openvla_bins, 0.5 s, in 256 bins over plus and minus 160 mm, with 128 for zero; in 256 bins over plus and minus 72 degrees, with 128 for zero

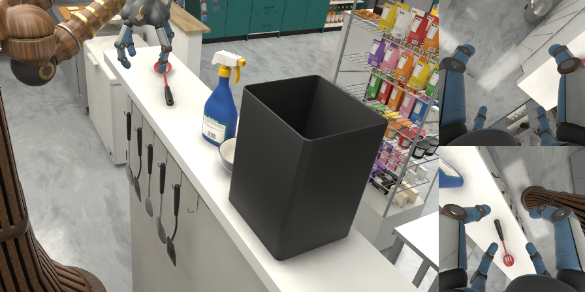R -212 -255 1242, -10 83 55, -71 -45 55, 116, tips 0 -73 179, 63 0 179, 0 63 179, -63 0 179. L -110 -550 1734, -10 83 55, 47 53 -71, 195, tips 0 110 179, 110 0 179, 0 -110 179, -110 0 179. Camera 2295, 9 -83 -55

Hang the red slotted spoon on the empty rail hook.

159 97 198 129 116 121 100 128 144 128 117 128 128 128 117 128 139 128 128 127 127 130 128 128 128 255 128 128 128 128 128 128 128 128 128 128 128 128
